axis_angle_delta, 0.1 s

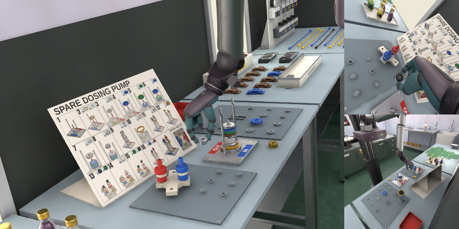R 513 139 907, -2 2 -100, 76 64 -1, 11, tips 13 28 124, 15 63 125, 6 45 63, -10 43 56, -22 42 51. Base. Camera -13 1119 1369, 50 -80 -32, -86 -49 -13

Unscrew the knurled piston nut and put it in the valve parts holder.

position: 0.0 1.0 -5.4; rotation: 0.05 -0.52 -0.85 0.4; gripper: 0.0; thumb: 0.1 1.2 -0.3; index: 0.2 -1.3 -0.4; middle: 0.0 -0.1 0.1; ring: 0.0 -0.1 0.0; little: 0.1 0.0 0.0
base: 0.0 0.0 0.0
